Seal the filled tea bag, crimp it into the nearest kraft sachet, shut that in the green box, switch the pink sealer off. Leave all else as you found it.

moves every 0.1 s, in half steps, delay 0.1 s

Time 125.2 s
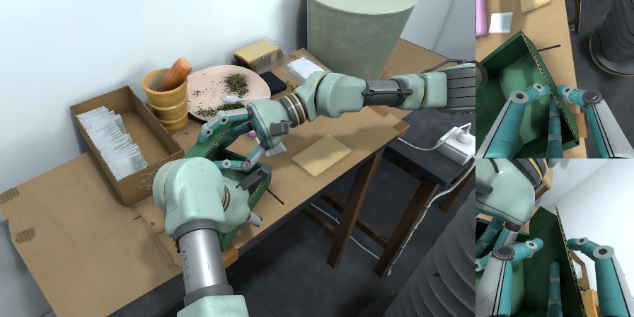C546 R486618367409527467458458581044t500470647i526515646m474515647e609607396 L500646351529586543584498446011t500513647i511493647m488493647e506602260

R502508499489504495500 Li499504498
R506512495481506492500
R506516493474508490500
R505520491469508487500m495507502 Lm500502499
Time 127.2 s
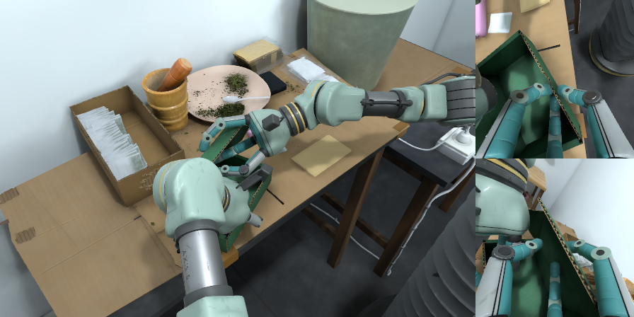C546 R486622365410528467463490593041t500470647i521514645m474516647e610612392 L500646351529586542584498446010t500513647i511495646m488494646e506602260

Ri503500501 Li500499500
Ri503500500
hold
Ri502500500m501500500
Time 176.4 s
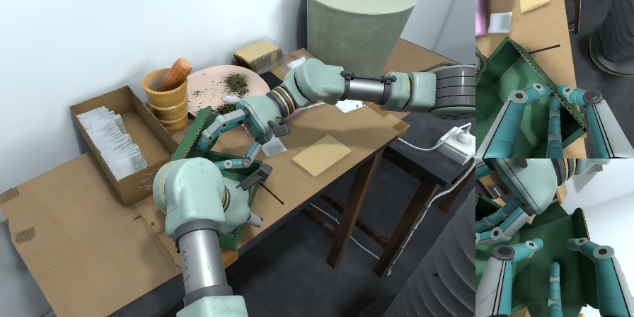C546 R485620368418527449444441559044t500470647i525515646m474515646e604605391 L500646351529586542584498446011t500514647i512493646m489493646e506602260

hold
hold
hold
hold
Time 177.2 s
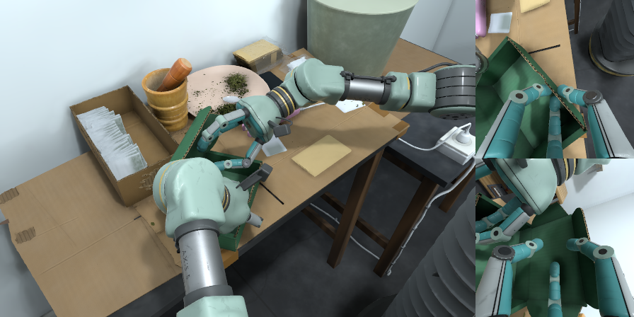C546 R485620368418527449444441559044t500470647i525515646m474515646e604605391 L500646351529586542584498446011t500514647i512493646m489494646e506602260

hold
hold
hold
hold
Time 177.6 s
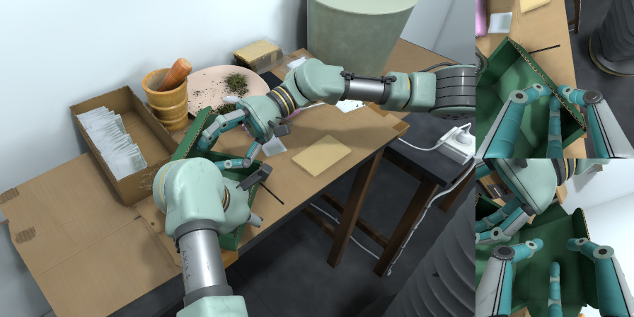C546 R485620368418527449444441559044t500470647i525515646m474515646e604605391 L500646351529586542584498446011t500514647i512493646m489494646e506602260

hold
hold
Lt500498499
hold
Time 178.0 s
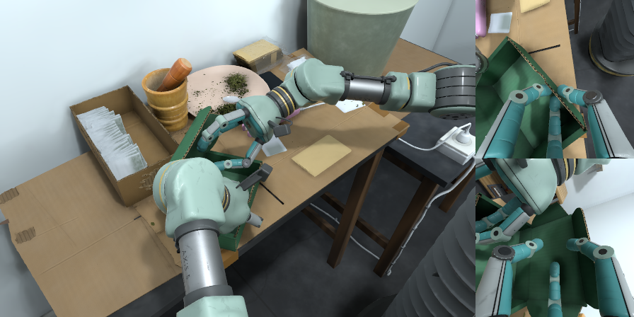C546 R485620368418527449444441559044t500470647i525515646m474515646e604605391 L500646351529586542584498446011t500514647i512493646m489494646e506602260

hold
hold
Lt500499499
hold
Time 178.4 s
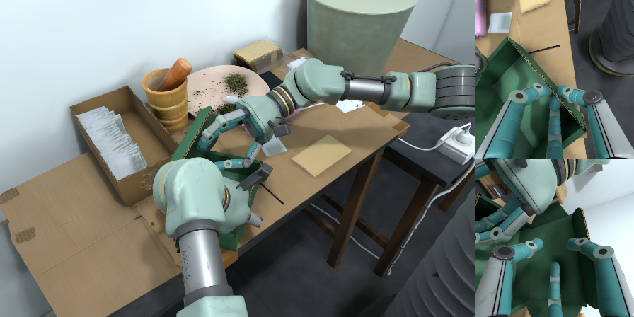C546 R485620368418527449444441559044t500470647i525515646m474515646e604605391 L500646351529586542584498446011t500513646i512493646m489494646e506602260

hold
Li500502501
hold
Lt500499500
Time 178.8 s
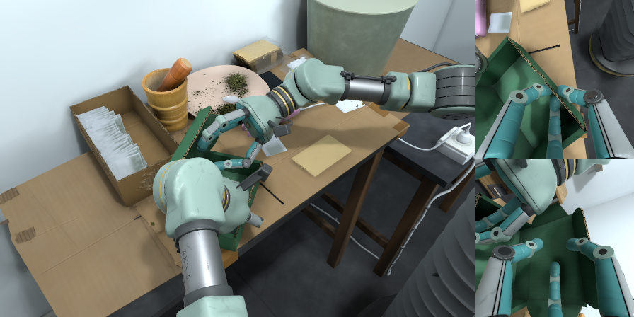C546 R485620368418527449444441559044t500470647i525515646m474515646e604605391 L500646351529586542584498446011t500514646i512493647m489494646e506602260

hold
hold
Lt500498500i500501499
hold
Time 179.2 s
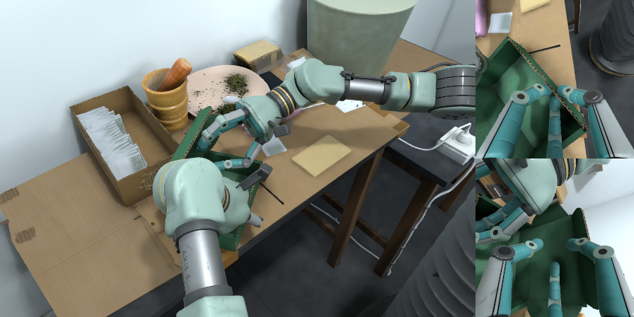C546 R485620368418527449444441559044t500470647i525515646m474515646e604605391 L500646351529586542584498446011t500514647i511494648m489494646e506602260

hold
Li501501499
hold
Lt500499499
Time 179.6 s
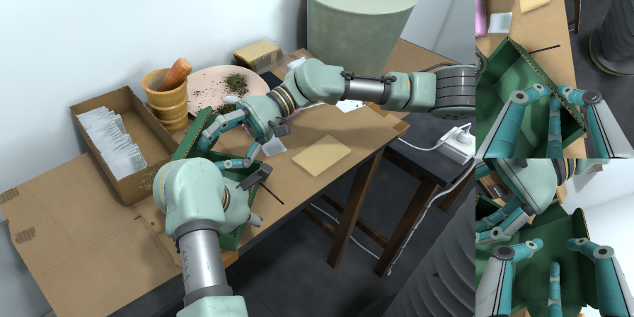C546 R485620368418527449444441559044t500470647i525515646m474515646e604605391 L500646351529586542584498446011t500513647i511493647m489494646e506602260

hold
hold
Li500501500
hold
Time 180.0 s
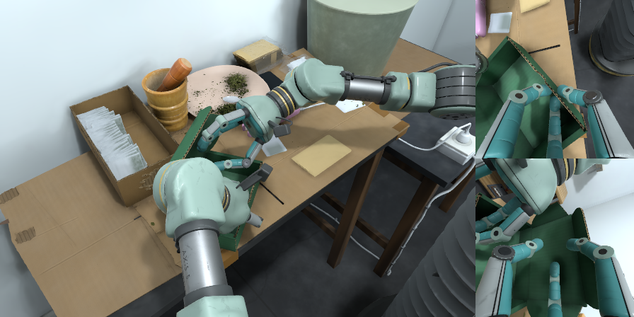C546 R485620368418527449444441559044t500470647i525515646m474515646e604605391 L500646351529586542584498446011t500513647i512493646m489494646e506602260

hold
hold
hold
hold
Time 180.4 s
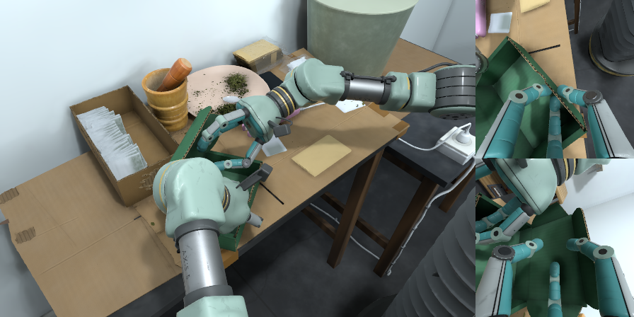C546 R485620368418527449444441559044t500470647i525515646m474515646e604605391 L500646351529586542584498446011t500513647i512493646m489494646e506602260

hold
hold
hold
Li500501500
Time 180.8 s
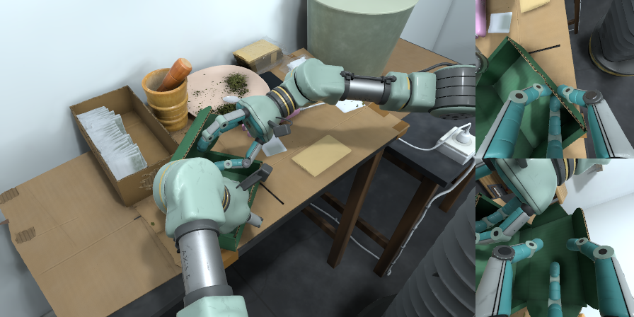C546 R485620368418527449444441559044t500470647i525515646m474515646e604605391 L500646351529586542584498446011t500513647i512493646m489494646e506602260

Li500501501
hold
hold
hold
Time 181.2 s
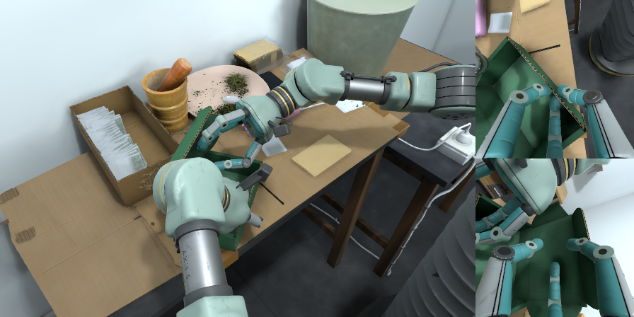C546 R485620368418527449444441559044t500470647i525515646m474515646e604605391 L500646351529586542584498446011t500513647i512493647m489494646e506602260

hold
hold
hold
Li501502499
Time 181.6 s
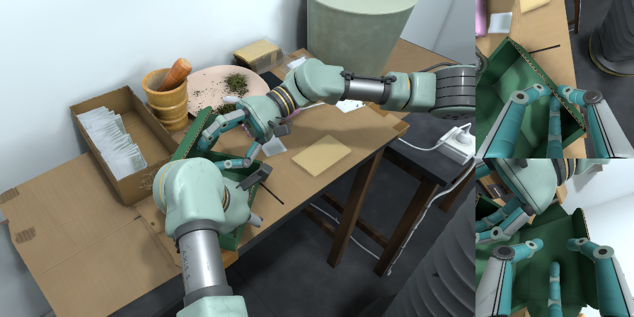C546 R485620368418527449444441559044t500470647i525515646m474515646e604605391 L500646351529586542584498446011t500513647i511493647m489494646e506602260

hold
hold
Lt500499500
hold
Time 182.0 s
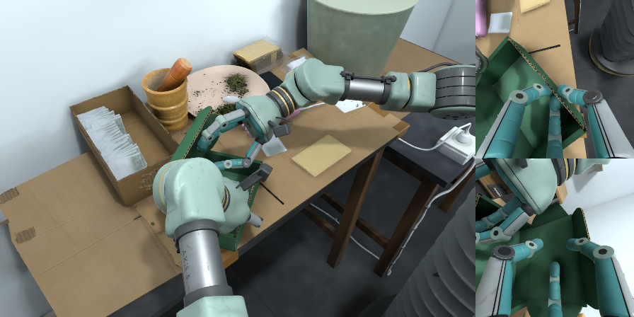C546 R485620368418527449444441559044t500470647i525515646m474515646e604605391 L500646351529586542584498446011t500513647i512493647m489494646e506602260

hold
hold
Li500501500
hold
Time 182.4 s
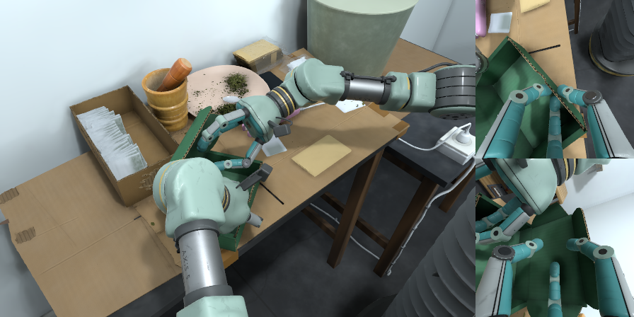C546 R485620368418527449444441559044t500470647i525515646m474515646e604605391 L500646351529586542584498446011t500513647i512493646m489494646e506602260

Lt500499499
hold
hold
hold
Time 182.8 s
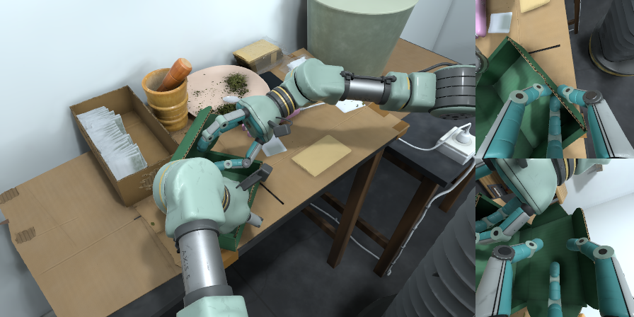C546 R485620368418527449444441559044t500470647i525515646m474515646e604605391 L500646351529586542584498446011t500513647i512493647m489494646e506602260

hold
hold
hold
hold
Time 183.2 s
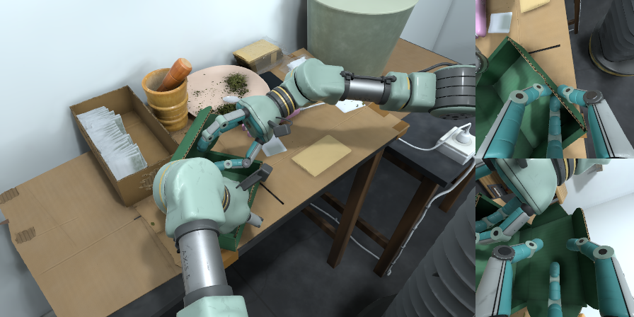C546 R485620368418527449444441559044t500470647i525515646m474515646e604605391 L500646351529586542584498446011t500513646i512493647m489494646e506602260

hold
Li501501500
hold
hold
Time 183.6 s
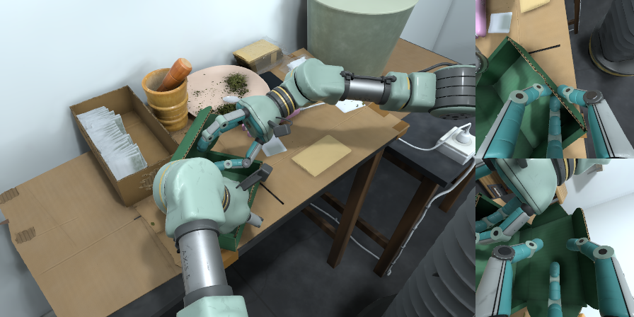C546 R485620368418527449444441559044t500470647i525515646m474515646e604605391 L500646351529586542584498446011t500513646i512493647m489494646e506602260

hold
hold
hold
Lt500499500
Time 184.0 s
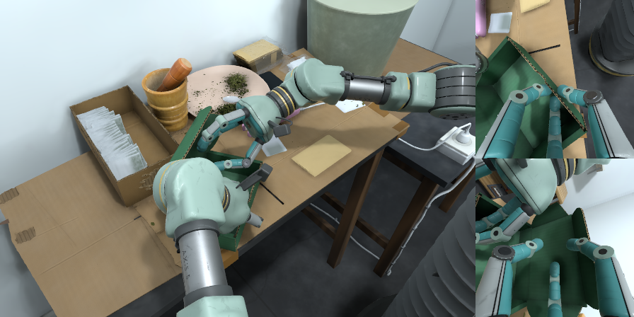C546 R485620368418527449444441559044t500470647i525515646m474515646e604605391 L500646351529586542584498446011t500513646i512493647m489494646e506602260

hold
Li500501500
hold
hold
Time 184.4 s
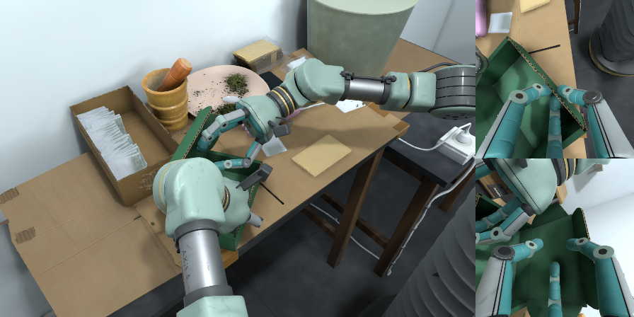C546 R485620368418527449444441559044t500470647i525515646m474515646e604605391 L500646351529586542584498446011t500513647i512493647m489494646e506602260

hold
hold
hold
hold
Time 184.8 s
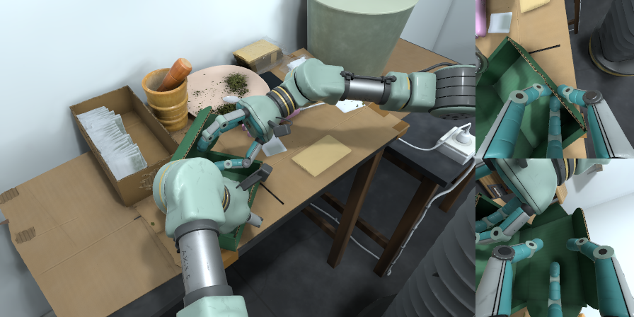C546 R485620368418527449444441559044t500470647i525515646m474515646e604605391 L500646351529586542584498446011t500513647i512493647m489494646e506602260

hold
hold
hold
hold
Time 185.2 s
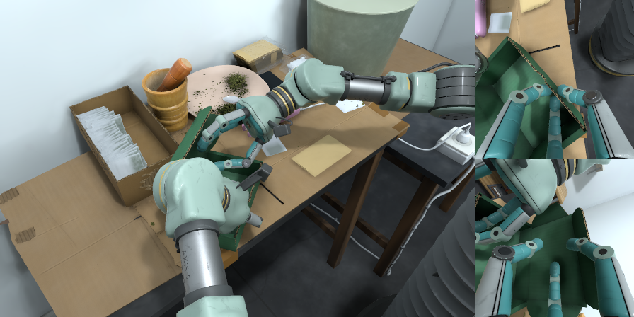C546 R485620368418527449444441559044t500470647i525515646m474515646e604605391 L500646351529586542584498446011t500513647i512493647m489494646e506602260

hold
hold
hold
hold
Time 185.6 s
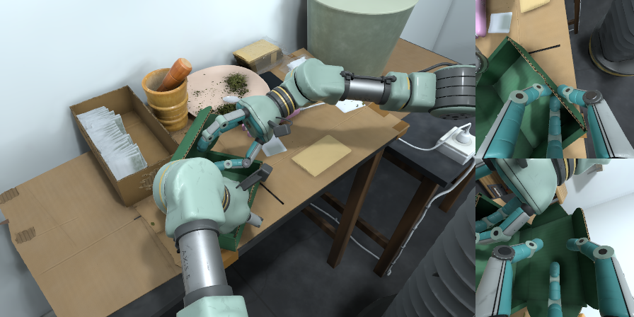C546 R485620368418527449444441559044t500470647i525515646m474515646e604605391 L500646351529586542584498446011t500513647i512493647m489494646e506602260

hold
hold
hold
hold
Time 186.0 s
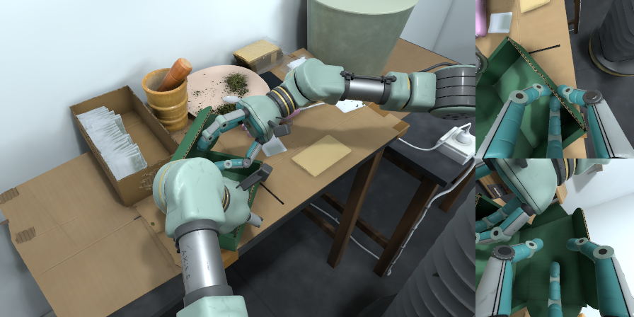C546 R485620368418527449444441559044t500470647i525515646m474515646e604605391 L500646351529586542584498446011t500513647i512493647m489494646e506602260

Lt500499499
hold
hold
hold
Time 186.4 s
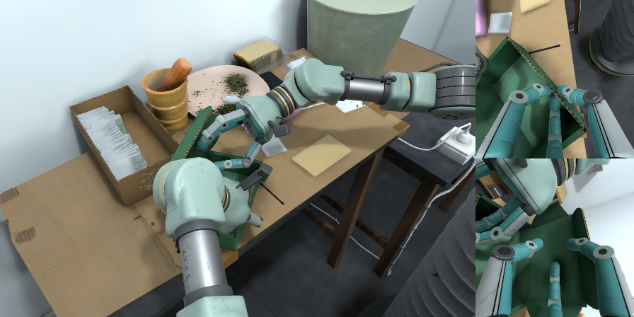C546 R485620368418527449444441559044t500470647i525515646m474515646e604605391 L500646351529586542584498446011t500514646i512493647m489494646e506602260

hold
hold
hold
Lt500499500
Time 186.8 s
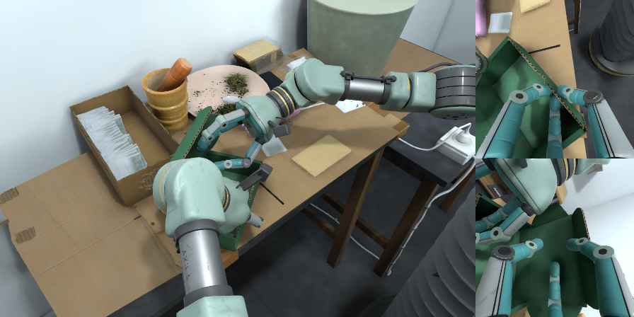C546 R485620368418527449444441559044t500470647i525515646m474515646e604605391 L500646351529586542584498446011t500514646i512493647m489494646e506602260

hold
hold
hold
Li501502499
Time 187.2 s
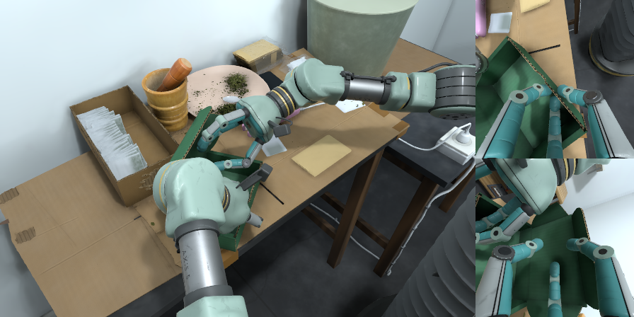C546 R485620368418527449444441559044t500470647i525515646m474515646e604605391 L500646351529586542584498446011t500514647i512493647m489494646e506602260

hold
hold
Li500501500
hold
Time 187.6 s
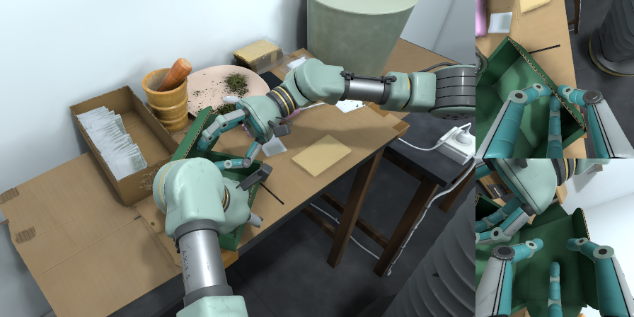C546 R485620368418527449444441559044t500470647i525515646m474515646e604605391 L500646351529586542584498446011t500514647i512494646m489494646e506602260

hold
hold
hold
hold
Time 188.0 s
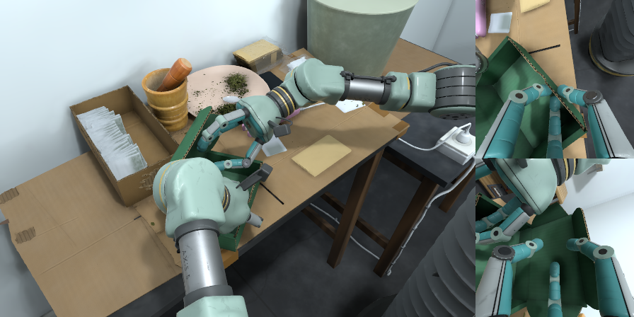C546 R485620368418527449444441559044t500470647i525515646m474515646e604605391 L500646351529586542584498446011t500514647i512493646m489494646e506602260

hold
Li500501500
Li500501501
hold
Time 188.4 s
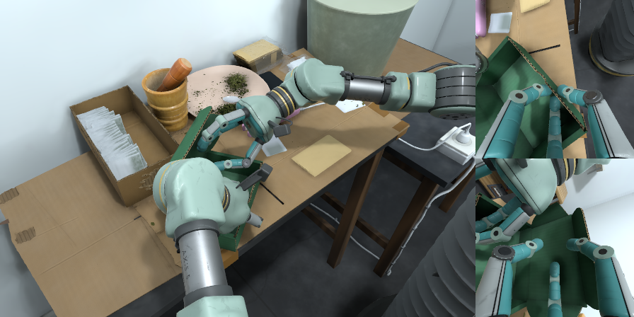C546 R485620368418527449444441559044t500470647i525515646m474515646e604605391 L500646351529586542584498446011t500514647i512493646m489494646e506602260

hold
hold
hold
hold
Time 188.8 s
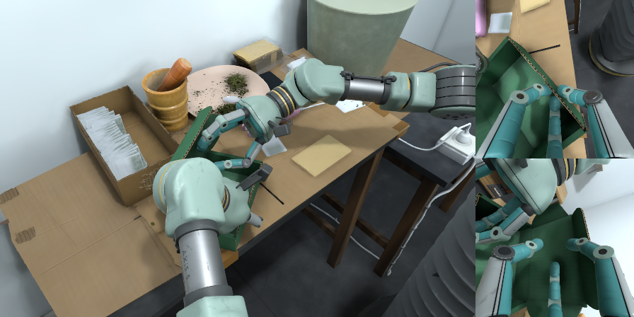C546 R485620368418527449444441559044t500470647i525515646m474515646e604605391 L500646351529586542584498446011t500514647i511493647m489494646e506602260

hold
Li501501499
hold
hold
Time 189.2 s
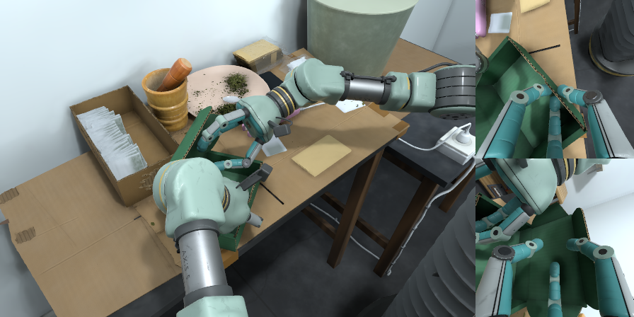C546 R485620368418527449444441559044t500470647i525515646m474515646e604605391 L500646351529586542584498446011t500514647i511494647m489494646e506602260

hold
hold
hold
hold
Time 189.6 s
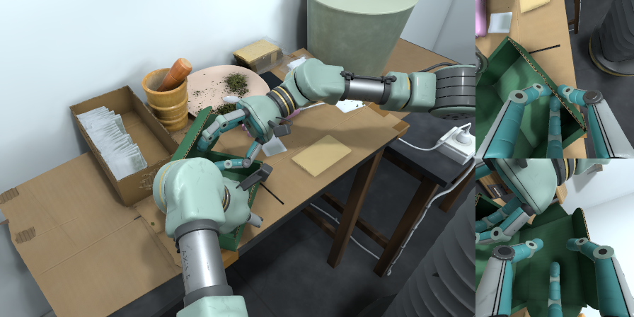C546 R485620368418527449444441559044t500470647i525515646m474515646e604605391 L500646351529586542584498446011t500514647i512493646m489494646e506602260

hold
hold
hold
Lt500498499
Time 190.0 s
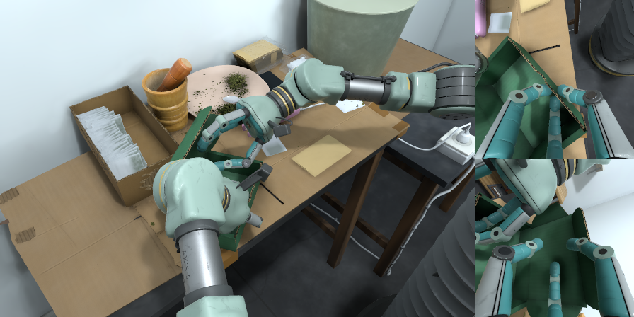C546 R485620368418527449444441559044t500470647i525515646m474515646e604605391 L500646351529586542584498446011t500514647i512493646m489494646e506602260

hold
hold
Li500501500
Li500501501
